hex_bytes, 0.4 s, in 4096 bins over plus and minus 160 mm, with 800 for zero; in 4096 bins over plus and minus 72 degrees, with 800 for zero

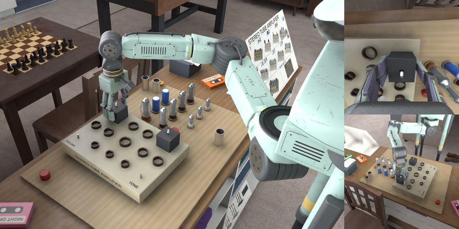R -168 682 874, 0 100 0, 59 0 81, 63. Base. Camera 785, 2 62 78, 100 -4 0

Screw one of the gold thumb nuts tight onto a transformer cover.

80E82A50A8008017F278E800800800
